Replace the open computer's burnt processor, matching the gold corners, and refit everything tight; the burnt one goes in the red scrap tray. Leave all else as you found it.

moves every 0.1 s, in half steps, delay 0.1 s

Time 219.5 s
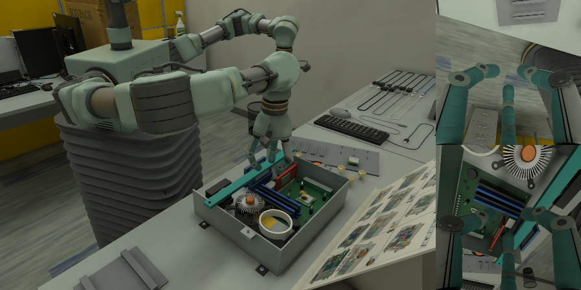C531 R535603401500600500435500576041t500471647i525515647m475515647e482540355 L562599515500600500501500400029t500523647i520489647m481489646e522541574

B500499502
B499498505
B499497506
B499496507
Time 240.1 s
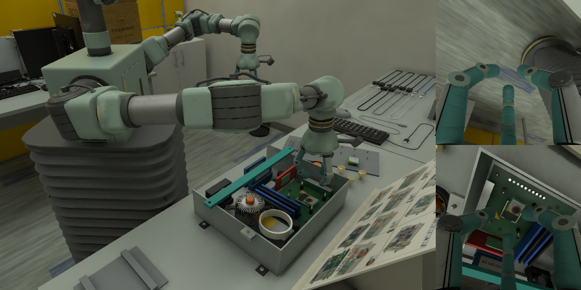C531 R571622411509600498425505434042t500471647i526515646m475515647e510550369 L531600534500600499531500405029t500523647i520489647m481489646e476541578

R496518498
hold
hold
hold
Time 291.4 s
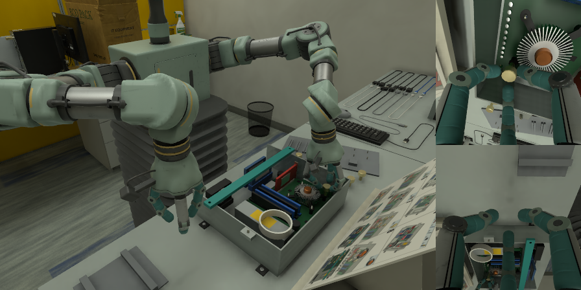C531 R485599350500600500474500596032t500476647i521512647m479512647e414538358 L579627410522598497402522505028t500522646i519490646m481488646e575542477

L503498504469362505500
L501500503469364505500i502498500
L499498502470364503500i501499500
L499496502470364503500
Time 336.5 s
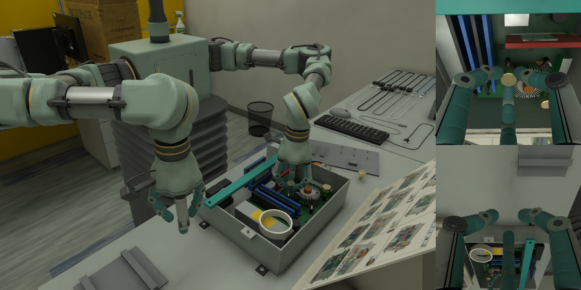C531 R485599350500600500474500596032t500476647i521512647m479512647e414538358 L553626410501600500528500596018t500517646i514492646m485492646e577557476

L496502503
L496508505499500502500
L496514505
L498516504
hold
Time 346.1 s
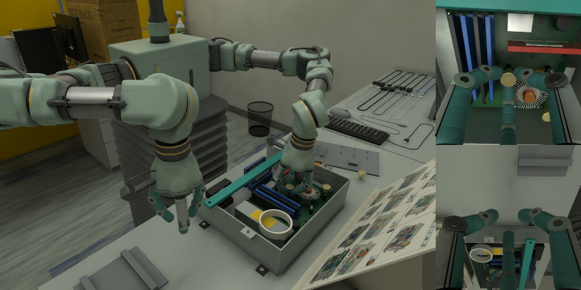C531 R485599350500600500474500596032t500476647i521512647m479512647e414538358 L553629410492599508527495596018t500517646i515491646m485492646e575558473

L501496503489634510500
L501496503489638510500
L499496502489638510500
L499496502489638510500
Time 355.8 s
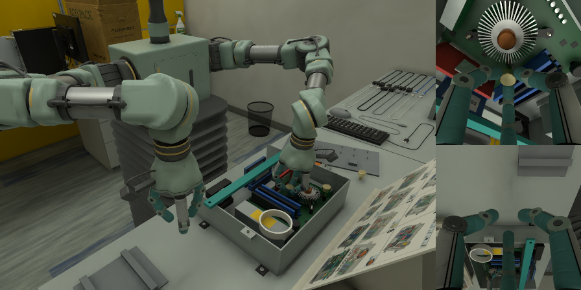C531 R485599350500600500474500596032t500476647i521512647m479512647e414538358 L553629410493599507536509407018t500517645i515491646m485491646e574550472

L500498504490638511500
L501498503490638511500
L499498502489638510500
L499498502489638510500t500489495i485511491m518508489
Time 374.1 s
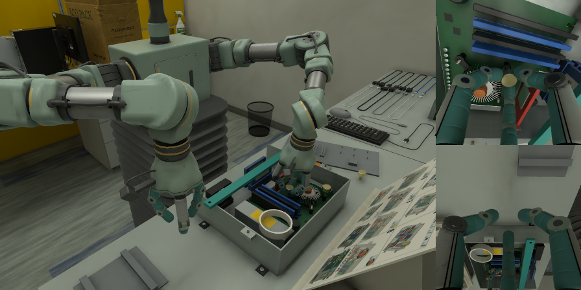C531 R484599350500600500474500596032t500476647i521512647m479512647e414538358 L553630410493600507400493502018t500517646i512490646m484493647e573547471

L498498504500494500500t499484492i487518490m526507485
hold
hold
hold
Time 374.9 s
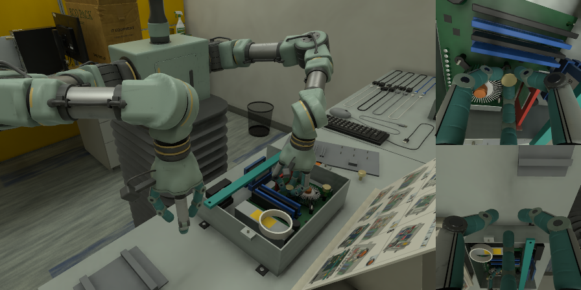C531 R485599350500600500473500596032t500476647i521512647m479512647e414538358 L553630410493600506400493502018t500517647i513491646m484492647e573547471

Lt500503500i502499500m498499500
Lt500504499i503499499m498498499
L501498503i503500500
Lt500501500
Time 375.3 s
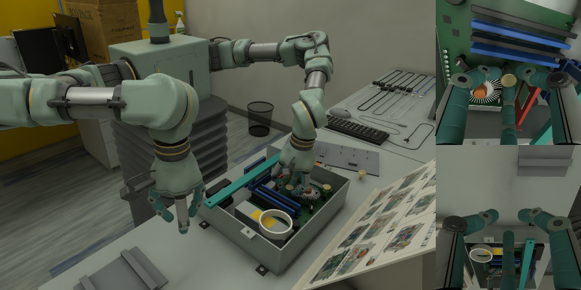C531 R484599350500600500474500596032t500476647i521512647m479512647e414538358 L553630410493599507400492503025t500521647i516489646m481490647e573547471

Lm499499500
L500488504i501500500
L500468504i501500500
L505442504500494500500
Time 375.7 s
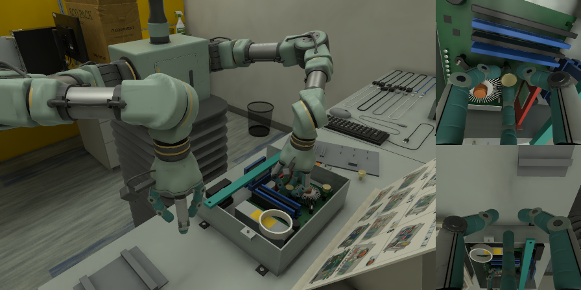C531 R484599350500600500474500596032t500476647i521512647m479512647e414538358 L553630410492599507400492503027t500522647i517489646m481489647e573547471

L515416510501482498500i501500501
L539414521502456496500
L572438534503420493500
L599468547504388491500
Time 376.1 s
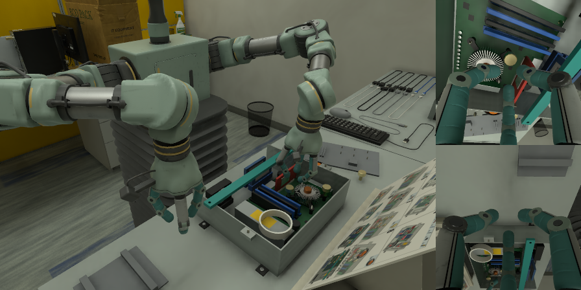C531 R484599350500600500474500596032t500476647i521512647m479512647e414538358 L557616412493600506401494487028t500521647i519489647m480489647e573540474

L618490554505370489500
L622496556503364488500
L621498557503362488500
L619498557502362490500
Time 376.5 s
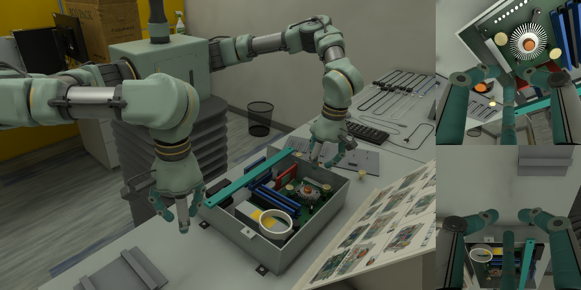C531 R485599350500600500473500596032t500476647i521512647m479512647e414538358 L577614420495600504438500422028t500521647i519489647m480489647e578538485

L619498557502362492500
L619498557502362492500
L619498557501362494500
L619504557499362493500
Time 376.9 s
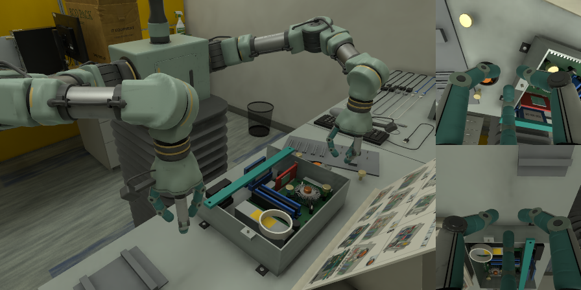C531 R485599350500600500474500596032t500476647i521512647m479512647e414538358 L598614429497600502516503401028t500521647i519489647m480489647e583540495

L616514555499366493500
L596536545500390496500
L559568530499430497500
L526584515499466497500
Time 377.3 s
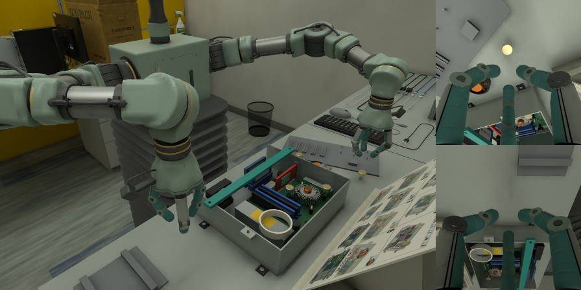C531 R485598351500600500474500596032t500476647i521512647m479512647e414538358 L617618438499600500578501438028t500521647i519489647m480489647e585545500

L506576505
L499550502
L497524501
L496508503
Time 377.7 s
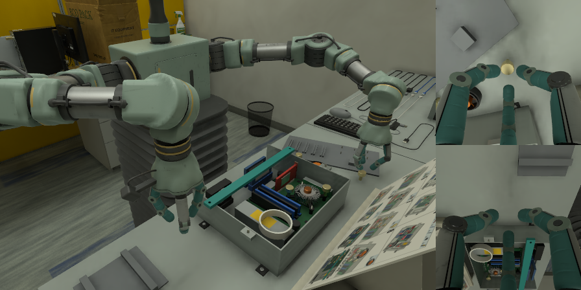C531 R485599350500600500474500596032t500476647i521512647m479512647e414538358 L619631439500600500584500445028t500521647i519489647m480489647e586553499

hold
hold
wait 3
L496496500
hold
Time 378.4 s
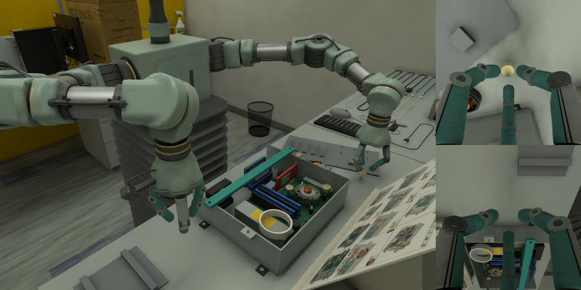C531 R485599350500600500474500596032t500476647i521512647m479512647e414538358 L619631439500600500584500445028t500521647i519489647m480489647e586554499

hold
hold
L498512504t500502500i502499500m499499500
L497526505
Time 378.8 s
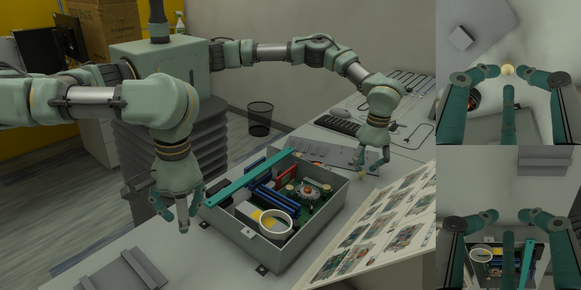C531 R485599350500600500474500596032t500476647i521512647m479512647e414538358 L619631439500600500584500445028t500521647i519489647m480489647e586554499

L497534505
L498532504
L496520503
hold
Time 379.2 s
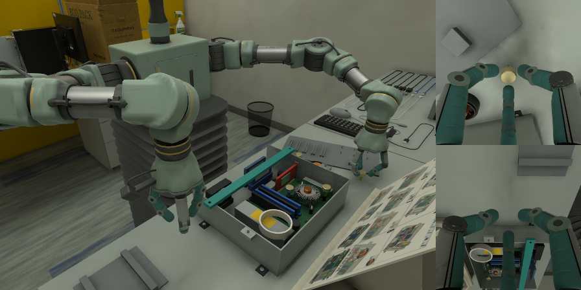C531 R485599350500600500474500596032t500476647i521512647m479512647e414538358 L619637439500600500584500445031t500523647i521488647m480489647e586557499

L496500503
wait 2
Lt500495500i495503500m505502500
hold
Lt500495500i495503500m505503500
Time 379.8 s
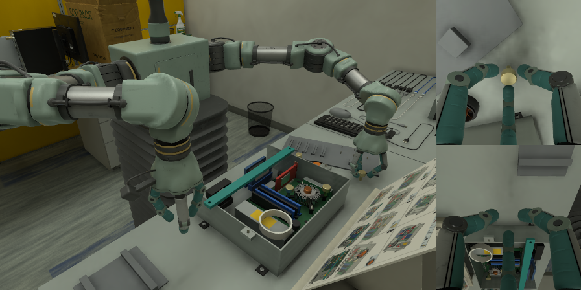C531 R485598350500600500473500596032t500476647i521512647m479512647e414538358 L618638439500600500584500445030t500523647i520488647m480489647e586558499

Lt500495500i494503500m505503500
Lt500499500i499501500m502502500
Lt500494497i491505495m508505496
Lt500488494i484510490m515509491
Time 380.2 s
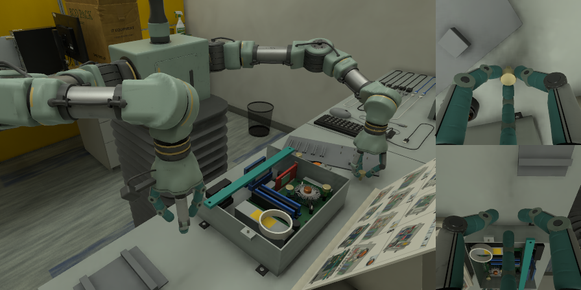C531 R485598350500600500474500596032t500476647i521512647m479512647e414538358 L618638439500600500584500445021t500518647i516491648m484491648e586558499

Lt500483491i479512486m521512486
L497490501m520511487
L497476501i480511488
L499454502m519510488
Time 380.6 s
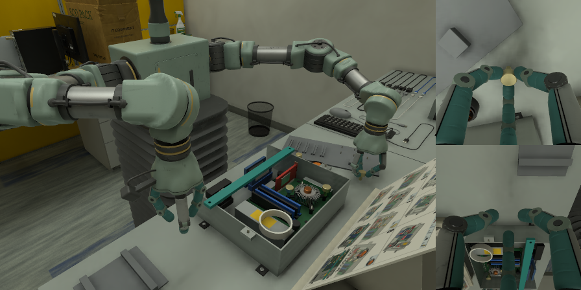C531 R485599350500600500474500596032t500476647i521512647m479512647e414538358 L618638439500600500584500445018t500517646i514492646m485492646e586558499

L499428502i481512488
L497402501
L496384500499498502500
L479386488499488502500
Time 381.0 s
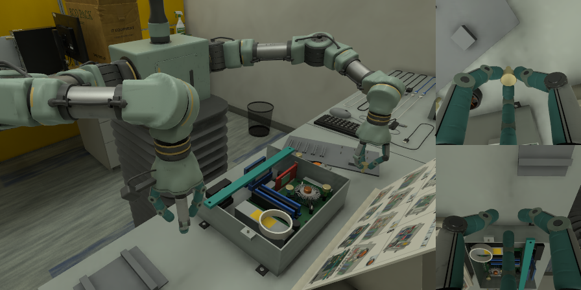C531 R485599350500600500474500596032t500476647i521512647m479512647e414538358 L619628439500600500584500445018t500517646i515492646m485492646e586552500

L454404467500470500500
L427434443502452501500
L410464429502440501500e477474447
L398486421500434500500e476484433
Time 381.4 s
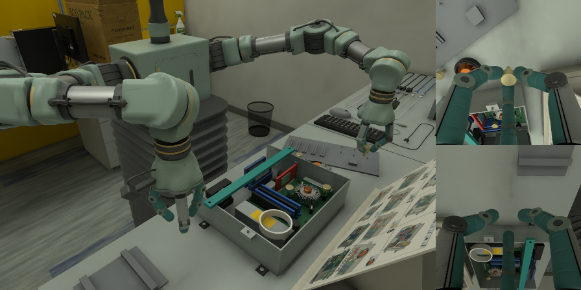C531 R485598351500600500474500596032t500476647i521512647m479512647e414538358 L612611434500600500591500458018t500517646i515492646m486492646e584542499

L395496419500432500500e474492433
L394498421500430500500
L395498422500430500500
L396498420500430500500
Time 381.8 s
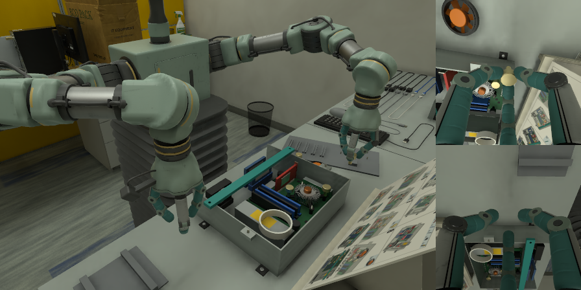C531 R485599350500600500474500596032t500476647i521512647m479512647e414538358 L595609420500600500600500496018t500517646i515492646m486492646e580539488

L396498420500430500500
L398502421499430502500
L401512424499432502500
L418536439499444502500
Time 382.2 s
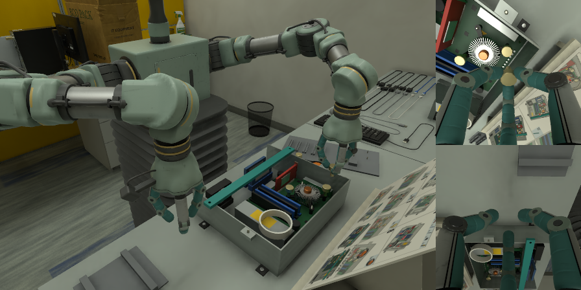C531 R485599350500600500474500596032t500476647i521512647m479512647e414538358 L577609405500600500593500537018t500517646i515492646m486492646e573540475

L448566464500464500500
L476580486
L492574498
L499550502
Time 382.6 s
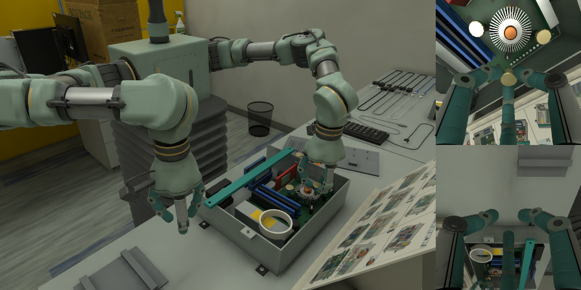C531 R484599350500600500474500596032t500476647i521512647m479512647e414538358 L566619397499600501580500560018t500517646i515492646m486492646e569546466

hold
L498506504498500499500
hold
hold
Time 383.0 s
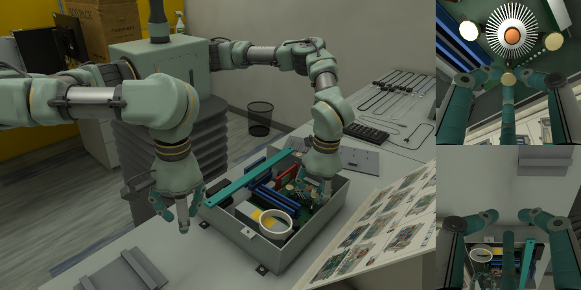C531 R485599350500600500474500596032t500476647i521512647m479512647e414538358 L566626397500600500580500560018t500517646i515492646m486492646e569550466

hold
L502502505
L502508505
L500514504
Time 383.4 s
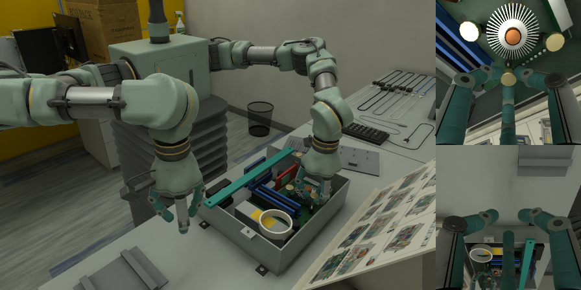C531 R485599350500600500474500596032t500476647i521512647m479512647e414538358 L566626397500600500580500560018t500517646i515492646m486492646e569550466

L498516504
L498512504
hold
hold
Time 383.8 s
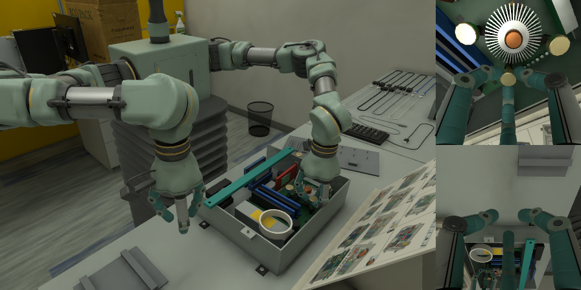C531 R485599350500600500474500596032t500476647i521512647m479512647e414538358 L566629397500600500580500560018t500517646i515492646m486492646e570552466

L501498503501548498500
L500498504499592497500
L500498504496612489500
L499500506492604480500
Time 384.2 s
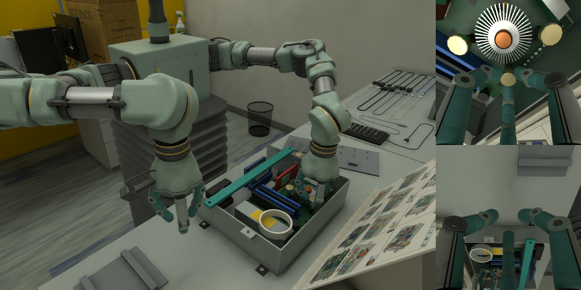C531 R484599350500600500474500596032t500476647i521512647m479512647e414538358 L566629397501600500595499532018t500517646i515491646m485492646e569552466

L497500505490594473500
L497500505490590469500
L498500504497598470500i483513489
L498498504506610474500
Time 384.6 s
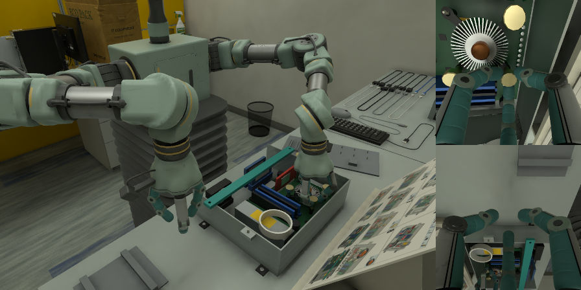C531 R484598350500600500474500596032t500476647i521512647m479512647e414538358 L566629397514599491596485475018t500518646i513491646m485492646e571549468

L501498503516624476500
L502498501521632479500
L502498501523636480500t500482490i484512490m519509490
L502498501525638481500
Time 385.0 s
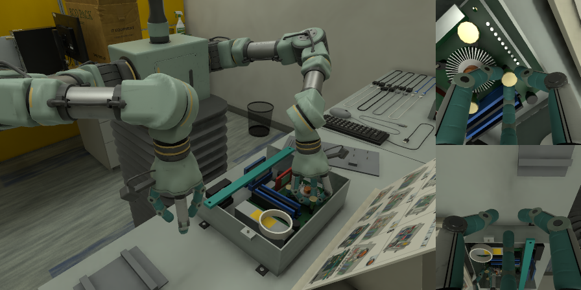C531 R484599350500600500474500596032t500476647i521512647m479512647e414538358 L566629397518598488552480417018t500518647i514492646m485493645e570545469

L502498501525640481500
L502498501526640479500i482513489
L501498503525640481500t500483491m517509491
L501498503526640479500
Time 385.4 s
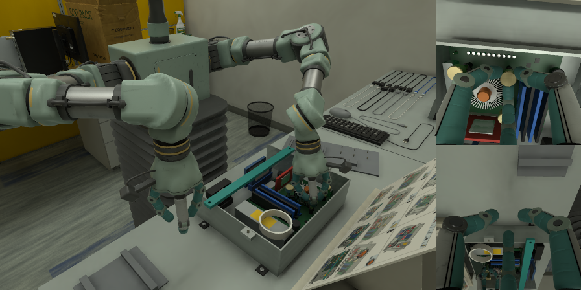C531 R484599350500600500474500596032t500476647i521512647m479512647e414538358 L566629397518598487481491402018t500517646i515492647m486492645e569542468

L504498502526640482500i480514487m516510492
L504498502527640480500
L504498502525638481500
L502498501525638481500
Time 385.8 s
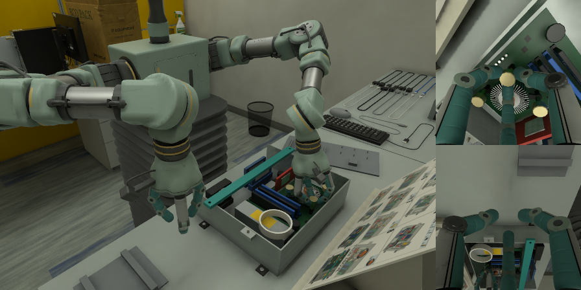C531 R484599350500600500474500596032t500476647i521512647m479512647e414538358 L566629397518598487410511458018t500516645i516491647m486491645e568540467

L504498502526640479500t500485493i479515486m518511490
L504498502526640479500
L504498502526640479500
L504500502527640480500
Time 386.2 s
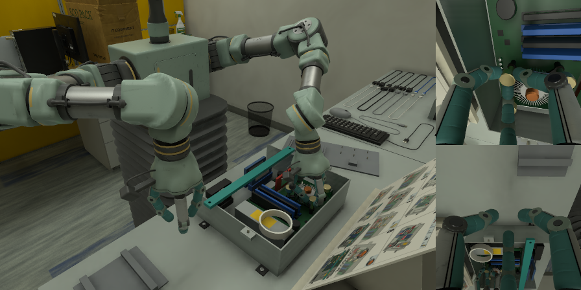C531 R484598350500600500474500596032t500476647i521512647m479512647e414538358 L565629397518597487407521531018t500516645i515491647m485491646e567538467

L502500501527640480500
L502500501525632481500t500487494m520511488
L502498501516592485500
L502498501508548493500
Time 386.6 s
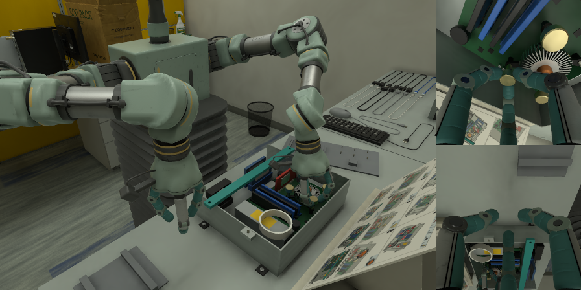C531 R484599350500600500474500596032t500476647i521512647m479512647e414538358 L566629397518597487471518594018t500516645i514490647m484491647e566537466

hold
Li482516487m522510487
hold
L502500501t500489495i486512491m517507491
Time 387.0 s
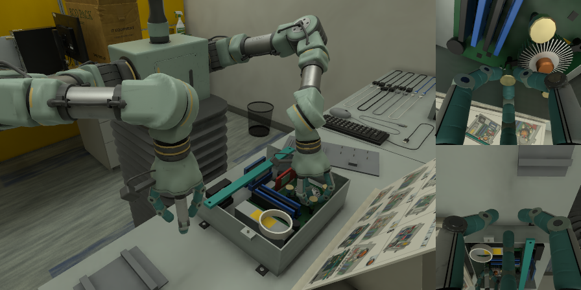C531 R485599350500600500473500596032t500476647i521512647m479512647e414538358 L566629397518598487484516597018t500516645i514491646m484491647e566537466

Lt500496499i495504498m506503498
Lt500501500i500499500m499500500
Lt500502500i502499500m498499500
Lt500502500i502499500m498499500
hold
Lm499499500
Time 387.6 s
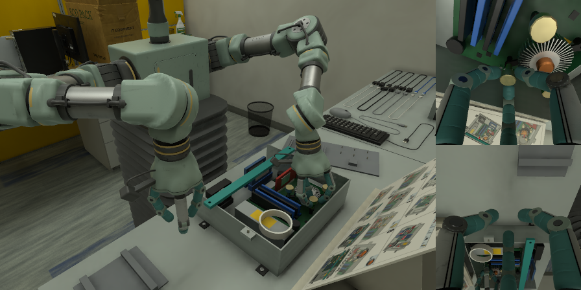C531 R484599350500600500474500596032t500476647i521512647m479512647e414538358 L566629397519597487484516597023t500519646i516489647m482491648e566537466

hold
L498496504497492501500t500500499
L498490504490454506500
L501484503481408511500
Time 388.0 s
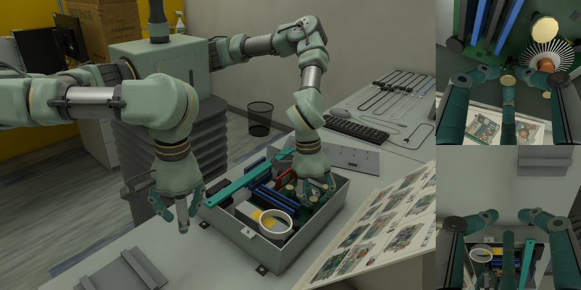C531 R485599350500600500474500596032t500476647i521512647m479512647e414538358 L566629397519597487481517597025t500520645i517489647m482490648e566537466

L501482503476376517500e498498499
L501484503474362518500e498500499
L499490502474360518500
L498494504474358518500t500499500
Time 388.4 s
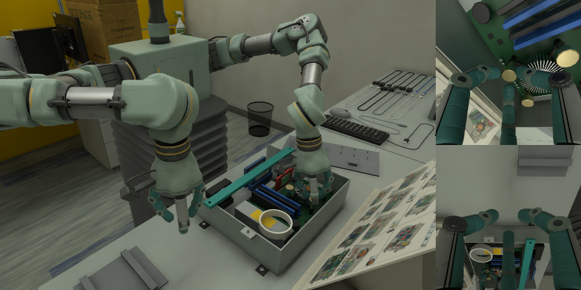C531 R484599350500600500474500596032t500476647i521512647m479512647e414538358 L566627397519597487421523558025t500520645i517489647m482490648e566536466

L498496504471358519500
L500498504471358519500
L500498504472358518500
L501498503474358518500
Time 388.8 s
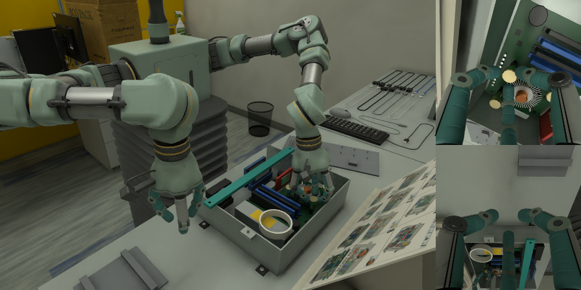C531 R485599350500600500474500596032t500476647i521512647m479512647e414538358 L566627397519597487404515476025t500519645i517489647m482490648e567537467

L499498502474358518500
L499498502471360519500t500500501i501500500m499499499
L498498504471360519500t500501501
L500498504472358518500m500500499
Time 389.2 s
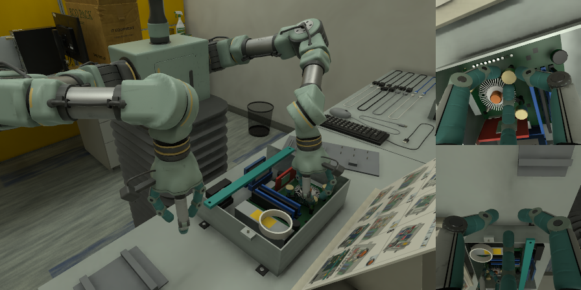C531 R485599350500600500473500596032t500476647i521512647m479512647e414538358 L566627397519597487454497411025t500519646i517489647m481489647e568539468

L500496504474358518500i501500500
L501496503474358518500t500501501
L501498503473358520500
L499498502471358519500t500501500e504514500
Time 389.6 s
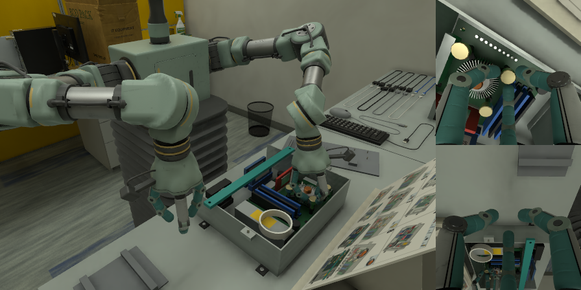C531 R485599350500600500474500596032t500476647i521512647m479512647e414538358 L566627397519597487537481409026t500521647i518489647m481489647e569541468

L498498504472358518500
L498498504472360518500
L498498504474360518500
L500498504473358520500
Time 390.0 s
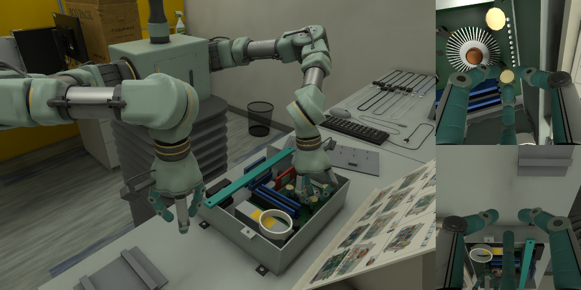C531 R484599350500600500474500596032t500476647i521512647m479512647e414538358 L566627397519597487593478471027t500521646i518489647m481489647e570543469

L501500503473358520500
L501504503471358519500
L501508503474358518500
L499508502474366517500
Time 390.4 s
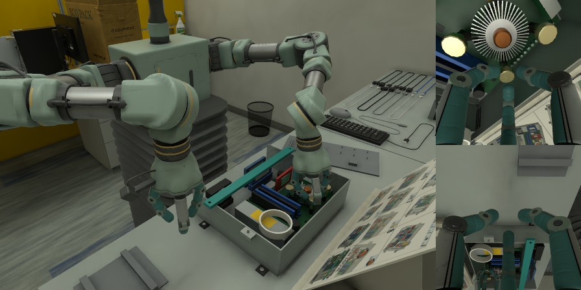C531 R485599350500600500474500596032t500476647i521512647m479512647e414538358 L566627397519597487584491554027t500521646i518489647m481489647e572548470

L498506504481406513500
L498502504490450506500
hold
hold
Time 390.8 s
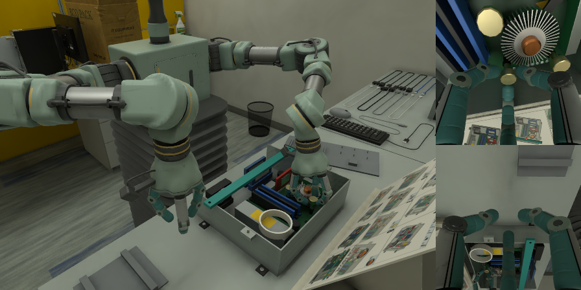C531 R484599350500600500474500596032t500476647i521512647m479512647e414538358 L566629397519597487546503589026t500521646i518489647m483489646e573552471

Lm498500501
Lt500496501i496503500m502502501
Lt500496500i495503499m503503500
Lt500495500i495503500m504503500
Lt500498499i498502499m502501499
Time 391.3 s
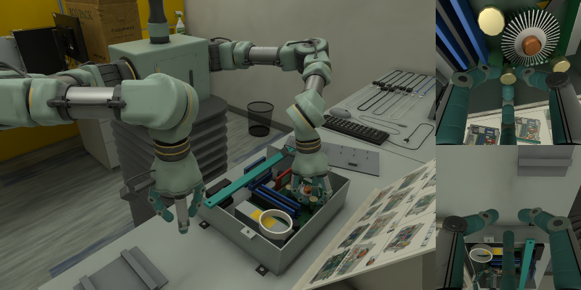C531 R484599350500600500474500596032t500476647i521512647m479512647e414538358 L566629397519597487545503589022t500519647i517490647m484490647e573552470

Lt500493497i490506495m509505495
Lt500487493i483510489m516510490
L501498503501508498500t500486493i481511489m518511489
L501498503508548493500t500489495i485509492m514508492
L500496504517594488500
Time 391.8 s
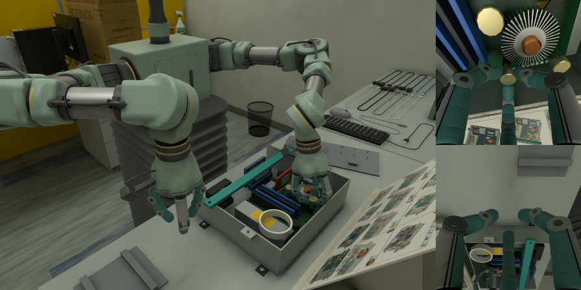C531 R485599350500600500474500596032t500476647i521512647m479512647e414538358 L566629397519597487548502588019t500517646i515491646m485492646e573552470

L501496503524628483500i486509492
L501498503526640482500t500488495i485510492m515508492
L501498503527644480500t500487493i484512490m518509490
L501496503527644480500t500485492i482513489m519509489
